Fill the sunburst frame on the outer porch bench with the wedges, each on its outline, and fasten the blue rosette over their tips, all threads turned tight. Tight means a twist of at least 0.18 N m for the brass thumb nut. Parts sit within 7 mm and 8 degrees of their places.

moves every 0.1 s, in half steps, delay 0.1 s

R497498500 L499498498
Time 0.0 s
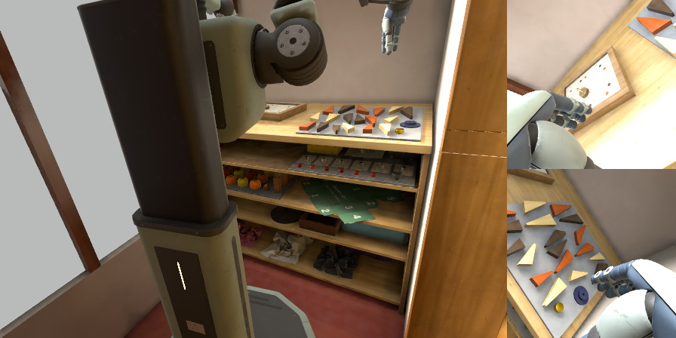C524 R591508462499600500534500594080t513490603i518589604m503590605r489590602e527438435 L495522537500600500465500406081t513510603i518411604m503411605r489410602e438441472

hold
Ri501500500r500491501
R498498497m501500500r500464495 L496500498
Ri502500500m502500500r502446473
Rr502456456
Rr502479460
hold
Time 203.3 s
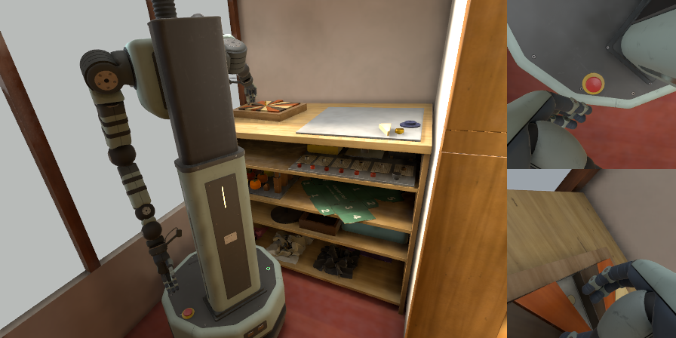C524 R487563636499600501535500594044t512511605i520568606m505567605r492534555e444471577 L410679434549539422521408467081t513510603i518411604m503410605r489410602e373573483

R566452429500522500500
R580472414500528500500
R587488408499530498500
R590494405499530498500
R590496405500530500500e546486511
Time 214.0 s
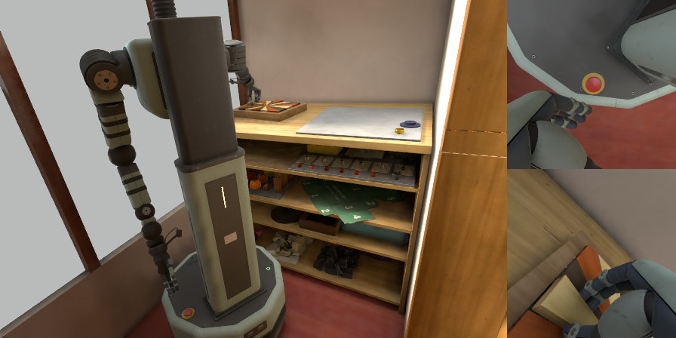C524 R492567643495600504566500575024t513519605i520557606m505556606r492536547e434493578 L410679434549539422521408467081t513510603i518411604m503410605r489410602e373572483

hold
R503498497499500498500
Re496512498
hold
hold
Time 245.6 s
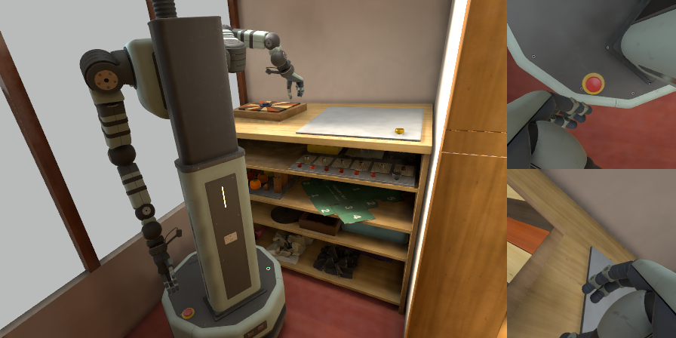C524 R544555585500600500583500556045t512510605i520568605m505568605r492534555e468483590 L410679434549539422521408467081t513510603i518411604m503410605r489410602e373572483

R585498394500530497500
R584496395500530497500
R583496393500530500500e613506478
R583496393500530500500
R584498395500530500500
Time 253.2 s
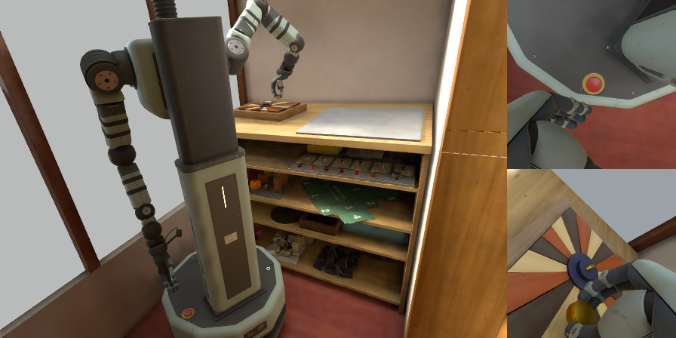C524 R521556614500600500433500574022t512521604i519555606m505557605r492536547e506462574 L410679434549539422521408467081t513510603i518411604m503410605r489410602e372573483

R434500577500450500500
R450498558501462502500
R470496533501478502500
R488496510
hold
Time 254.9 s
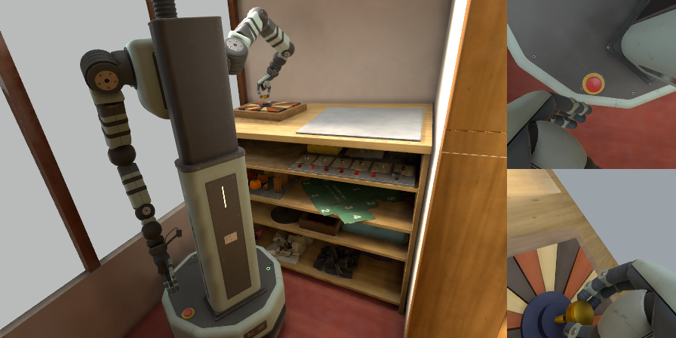C524 R507558630500600500409500542022t513520604i520555605m505556605r492536547e506471580 L410679434549539422521408467081t513510603i518411604m503410605r489410602e372573483

R499508496
hold
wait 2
R500500497
R500504497
R500508497
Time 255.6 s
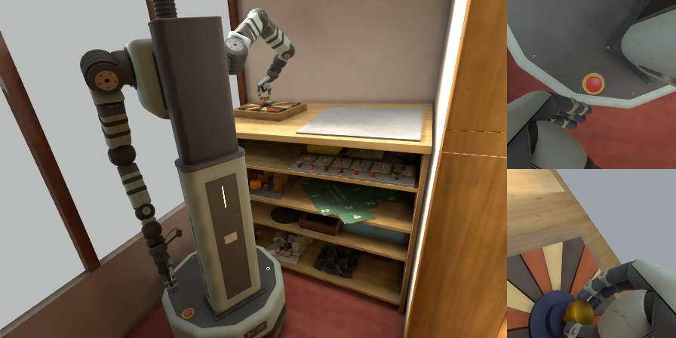C524 R507560630500600500409500542022t513520604i520555605m505556605r492536547e506472581 L410679434549539422521408467081t513510603i518411604m503410605r489410602e372573483

R500510497
R500510497
R499506498
hold
R500498497t500511498m500497500
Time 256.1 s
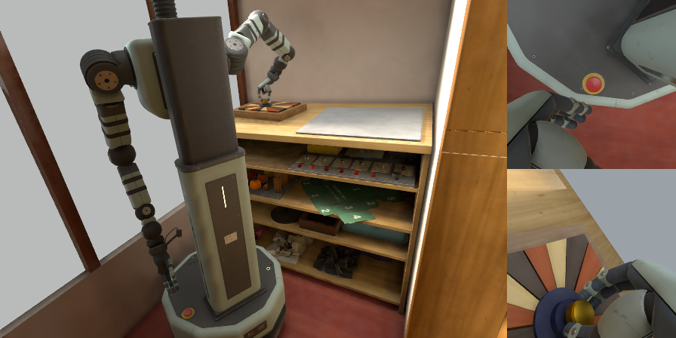C524 R507562630500600500409500542022t513520604i520554605m505556605r492536547e506474582 L410679434549539422521408467081t513510603i518411604m503410605r489410602e372573483

hold
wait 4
R499498498500502500500t501515496i498493498m500494498
R499498498499512498500t501518495i498491497m500493497
R499498498499532498500t501520494i498490497m500492497
R499498498502564499500
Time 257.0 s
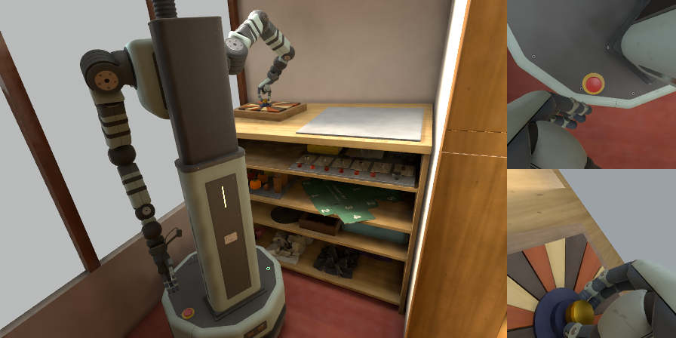C524 R507562630500600500411500545022t513520604i520555605m506556605r492536547e506473581 L410679434549539422521408467081t513510603i518411604m503410605r489410602e373573483

R499498498502590499500
R500496497502600499500
R500496497502602499500
R500496497502602499500
R500496497502600499500
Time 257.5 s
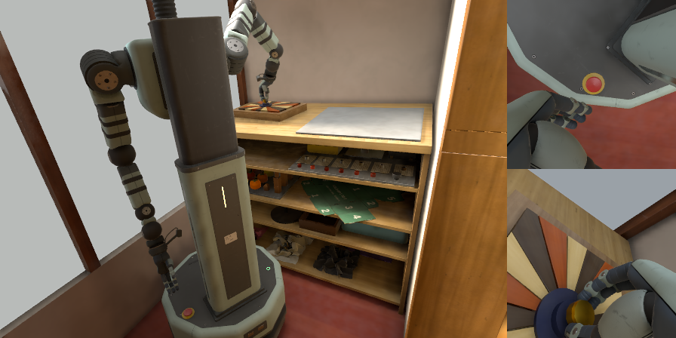C524 R507562630500600499467500594021t512521604i520554605m506556605r492536547e492461579 L410679434549539422521408467081t513510603i518411604m503410605r489410602e372573483

R500498497502600499500
R500498497502602499500t504519495m499491497
R497496497502602499500
R499498498502602499500
R499498498502604499500
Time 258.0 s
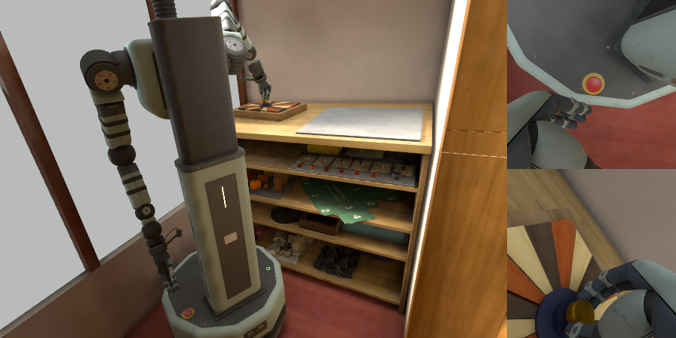C524 R507562630500600500555500584021t512522604i520555605m505556606r492536547e468458577 L410679434549539422521408467081t513510603i518411604m503410605r489410602e373573483

R499498498500604500500
R499498498500604500500
R499500498503604500500
R499500498503604500500
R499500498501602502500
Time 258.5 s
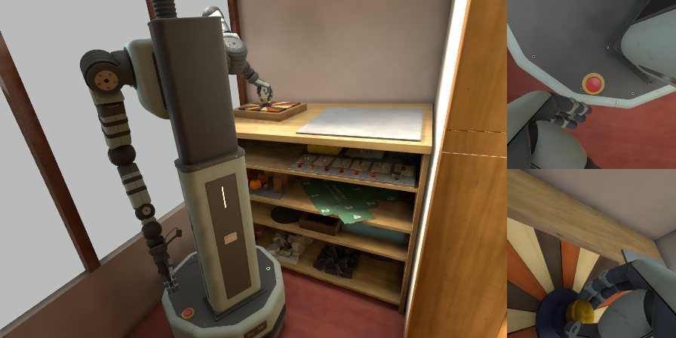C524 R507563630501600500600499505021t513522604i520555605m505556606r492536547e460466581 L410679434549539422521408467081t513510603i518411604m503410605r489410602e373573483

R499500498500602500500
R497500497500602500500
R497500497503602500500
R497500497503602500500t501517495i499488497
R499500498501602502500
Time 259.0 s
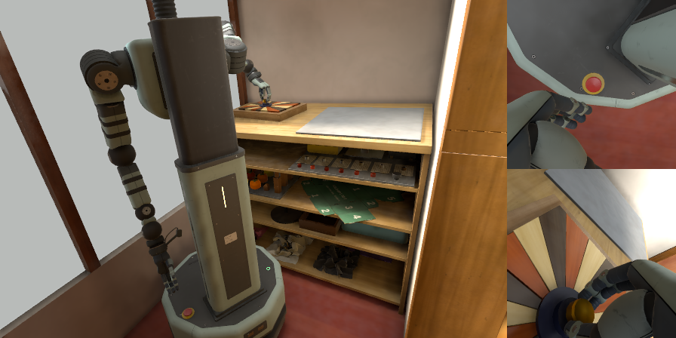C524 R507563630501600500563500423021t513522604i520556605m505556606r492536547e471480589 L410679434549539422521408467081t513510603i518411604m503410605r489410602e373573483

R500500497501602502500
R500500497503600500500
R499500496503600500500
R499500496503602500500
R500500497501598502500
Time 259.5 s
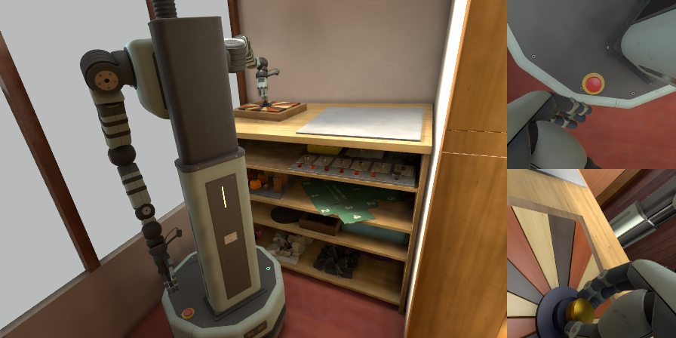C524 R507562630501600500485500401021t513522604i521555606m505556605r492536547e486495593 L410679434549539422521408467081t513510603i518411604m503410605r489410602e373573483

R500500497500564500500
R499500498500524500500
R499500498
hold
R500498497500500500500
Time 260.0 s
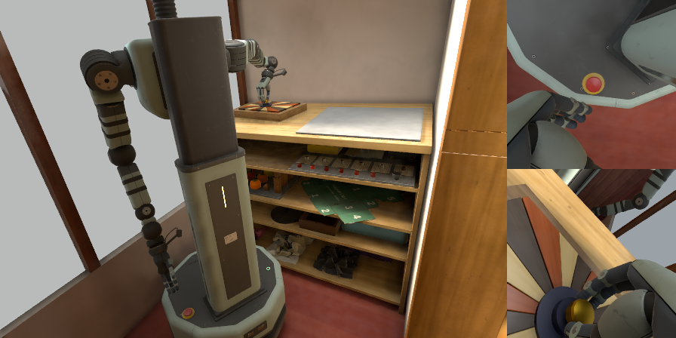C524 R507562630500600499434500425021t513521605i521555605m505556605r492536547e494499592 L410679434549539422521408467081t513510603i518411604m503410605r489410602e373573483

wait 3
Rt502517495i498490496m500492497
Rt501508499i499495499m500496499
Rt500499500i500501500m499500500
Rm500501500
Ri500501500
Rt500499500m500501500
Rt500498500i500502500m500502500
Rt500494500i500506500m500506500r500499501
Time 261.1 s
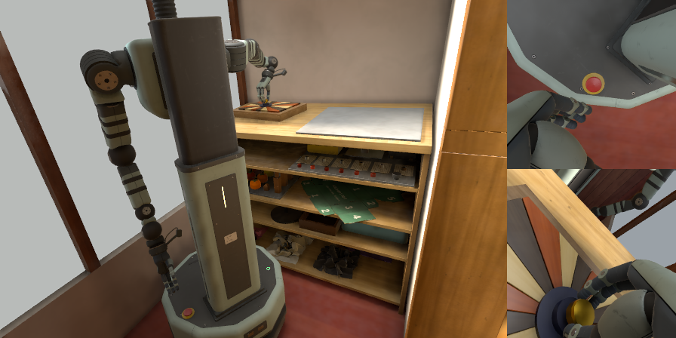C524 R507562630500600499434500425025t512519605i521557606m505558606r492536547e494499592 L410679434549539422521408467081t513510603i518411604m503410605r489410602e373573483

Rt500495500i499508500r500499504
Rt500498500i499505500r500498505
Rr500498505
Rr500499505
R497498497500498500500i500499500
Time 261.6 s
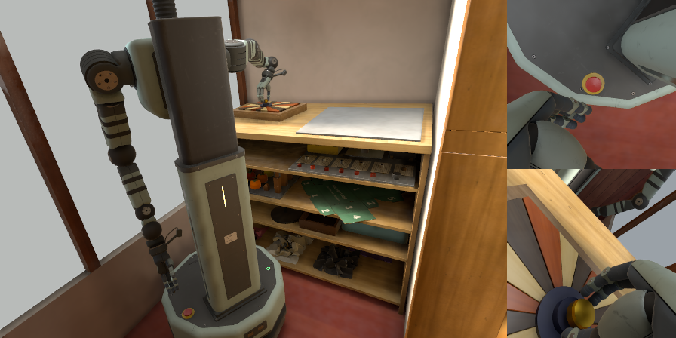C524 R507562630500600499434500425036t512515605i520564606m505564606r492533552e494499592 L410679434549539422521408467081t513510603i518411604m503410605r489410602e373573483

R499498498500466500500
R500500497500420500500
R497498497500392500500
R497498497500386500500
R499496498500386500500
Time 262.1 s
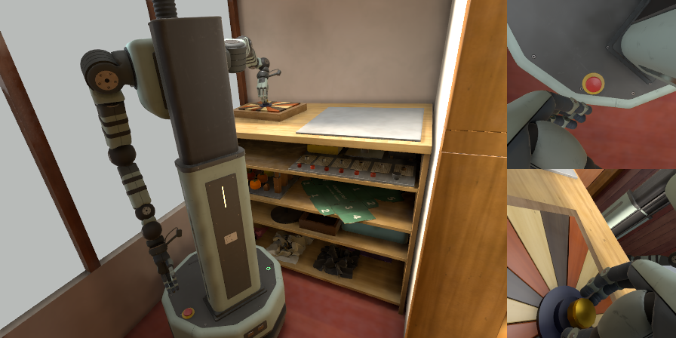C524 R507563630501600500486500401035t512515605i520563606m505564606r492534555e487495593 L410679434549539422521408467081t513510603i518411604m503410605r489410602e373573483

R500496497500386500500
R500496497500386500500
R500496497499386498500
R500498497499384498500
R500498497499384498500
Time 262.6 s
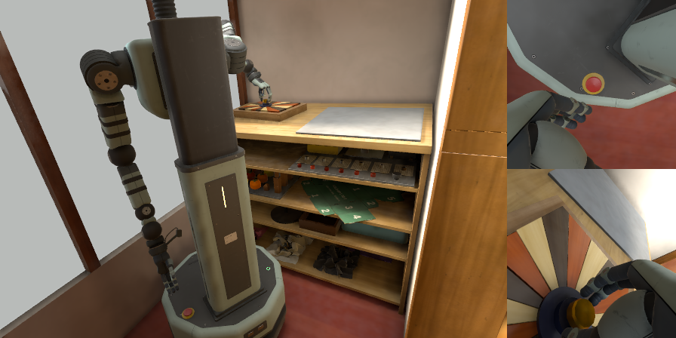C524 R507563630500600501579500439035t512515605i520563606m505564606r492534555e470478588 L410679434549539422521408467081t513510603i518411604m503410605r489410602e373573483

R500498497499386498500
R502498496499386498500e473450465
R500498497500386500500
R500498497498386501500
R500498497500386500500
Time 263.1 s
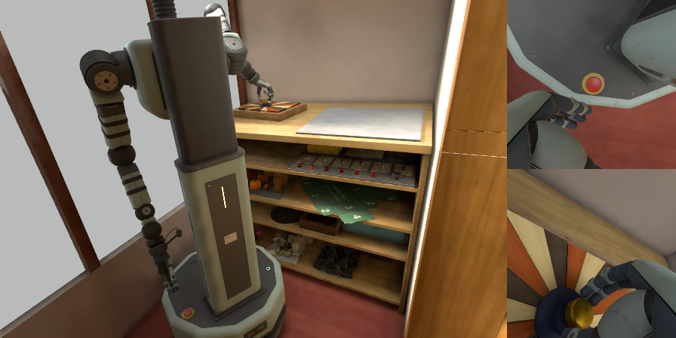C524 R507563630500600501593500538035t512515605i520563606m505564606r492534555e462463579 L410679434549539422521408467081t513510603i518411604m503410605r489410602e372573483

R502500499500388500500
R503500497499392498500
R503500497499396498500
R502500499500394500500
R500498500500390500500
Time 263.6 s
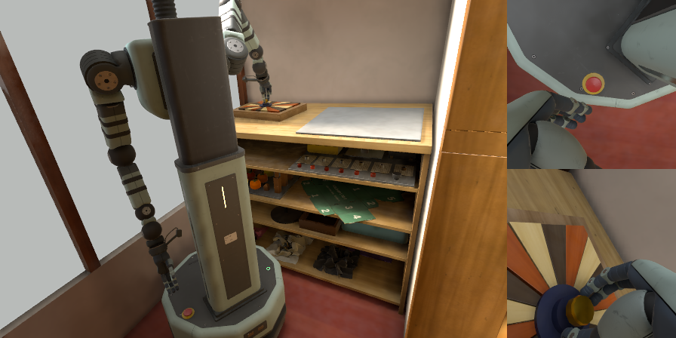C524 R507563630500600500520500598035t512515605i520563606m505564606r492534555e480456577 L410679434549539422521408467081t513510603i518411604m503410605r489410602e372573483

R502498499500386500500
R502500499498384501500
R499500498498384501500
R497500497500384500500
R499498496500410500500
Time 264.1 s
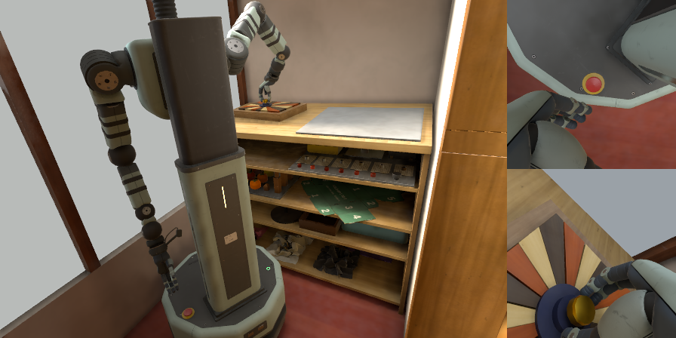C524 R508563630500600500426500567035t512515605i520563606m505564606r492534555e503466578 L410679434549539422521408467081t513510603i518411604m503410605r489410602e372573483

R502498496500454500500
hold
hold
R497496497
Rt500504500i500495500m500496500
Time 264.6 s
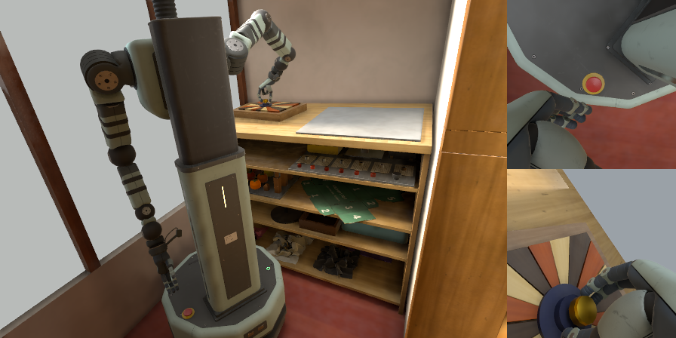C524 R508563630500600501409500541035t512515605i520563606m505564606r492534555e509473580 L410679434549539422521408467081t513510603i518411604m503410605r489410602e372573483

R496496498499504498500t500506500i500494500m500494500
Ri500494500
R497496497500506500500t500505500i500499500m500494500
R499496496500508500500t500505500m500496500
R500496497500510500500t500503499i500496499m500498499
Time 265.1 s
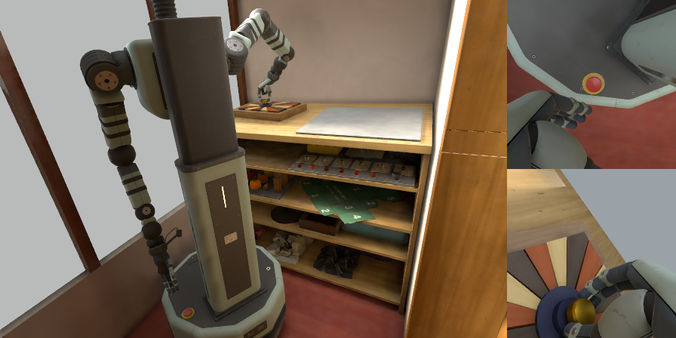C524 R507562630500600500410500544025t512521605i520558606m505558606r492534555e508472580 L410679434549539422521408467081t513510603i518411604m503410605r489410602e372573483

R500498497500532500500t501510497i499492498m500494497r500500499
R499498498502568499500t502516495i499489497m500490496r500500497
R500496497502594499500t502516495m500490496
R500494497502602499500t501512497i499493499m500493498
R500494497502602499500t501514496i498493498m499492497r500500498
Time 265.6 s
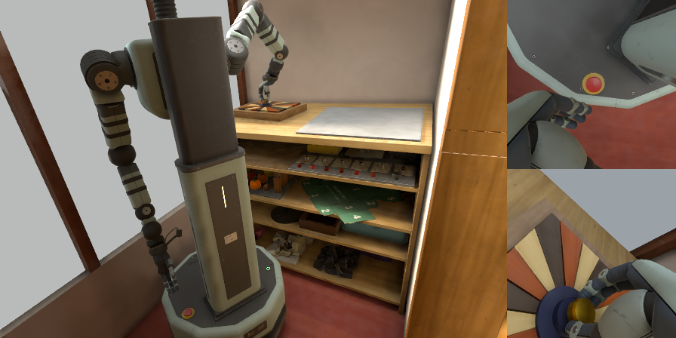C524 R507563630500600499445500584021t513523604i521556605m506558605r492534553e501464578 L410679434549539422521408467081t513510603i518411604m503410605r489410602e372573483

R500494497503600497500t501512497m499493498r500500498
R502494496502600499500i499493498r500500498
R500494497502602499500r500500498
R500494497502602499500t501514496i499491498m500491497r500500498
R500494497502602499500r500501498
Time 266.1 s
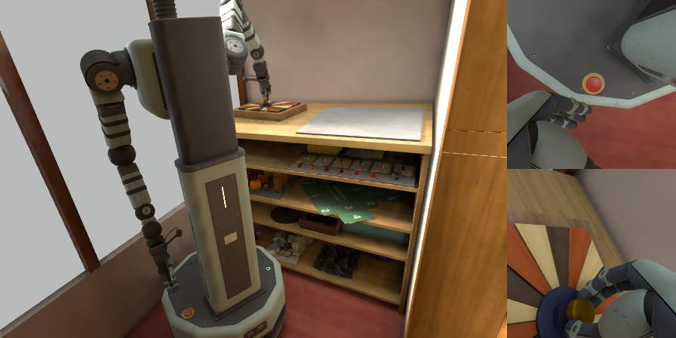C524 R507563630500600499525501597021t513523604i521557605m505558606r492534550e480456577 L410679434549539422521408467081t513510603i518411604m503410605r489410602e372573483

R500494497502604499500r500501498
R500492497502606499500t501516495i498491497m500491496
R502492496503604497500t500514496i498492498r500501499
R502494496503604497500t500517494i498490497m500490496
R502492496503604500500t500515495i499491498m500492497r500501499
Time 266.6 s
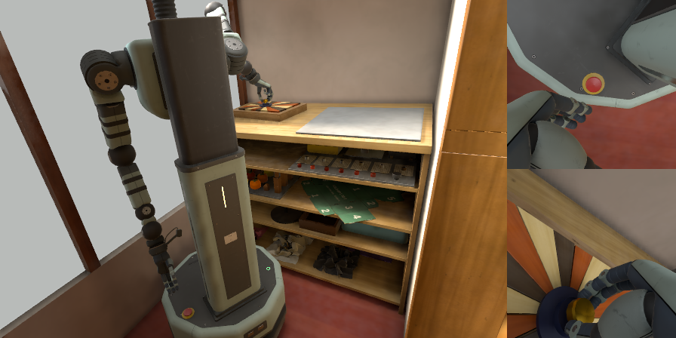C524 R507563630500600500596500529021t513523604i520556605m505557605r492535548e463462579 L410679434549539422521408467081t513510603i518411604m503410605r489410602e372573483

R502494496503604500500t500516495m500491497r500501499
R502494496502602499500t500517494i499491497m500491496
R500494494502602499500
R500494494500602500500
R500494494501604502500t502517495i498493498m499492497
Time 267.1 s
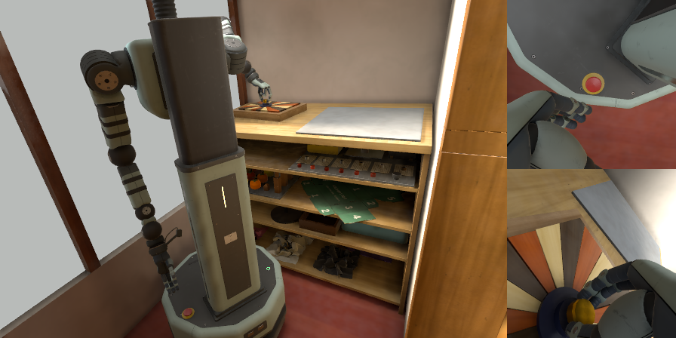C524 R507563630501600500580500440021t512522604i520555605m506557605r492536547e467474587 L410679434549539422521408467081t513510603i518411604m503410605r489410602e372573483

R499494493503602500500t501513497i499495499m499494498
R499494493503602500500t502515496i499494499m500493498
R498494494501602502500t502518495i499493498m500492497
R498494494501602502500t502519494i499492498
R498494494500602500500
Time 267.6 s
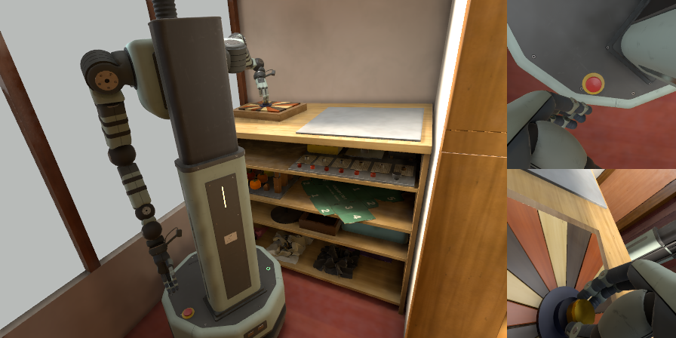C524 R507563630501600500499500400021t512522604i520555605m505557605r492536546e481491592 L410679434549539422521408467081t513510603i518411604m503410605r489410602e372573483

R500494494500602500500t502517495i499493498m500493497
R500494494503592500500t502519495m500492497
R499494496503556500500
hold
R498494494500502500500t503518494m499491496
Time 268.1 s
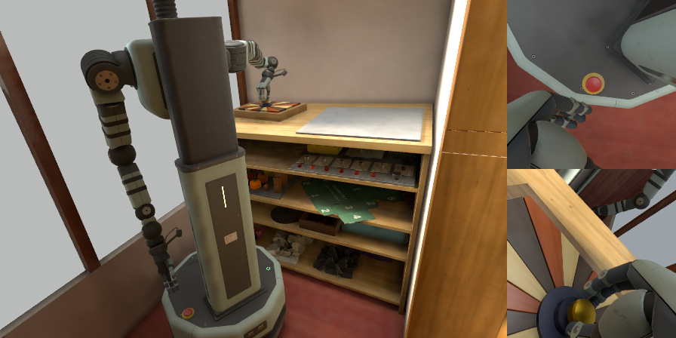C524 R507563630500600500434500425021t511522604i521555605m505557605r492536546e494500592 L410679434549539422521408467081t513510603i518411604m503410605r489410602e372573483

Rt503512496i499495498m499493497
Rt503513496i499494498
R499494496t502510497i499496499m500495498
Rt500504500i500499500m500499500
Rt499500500i500501500m501500500
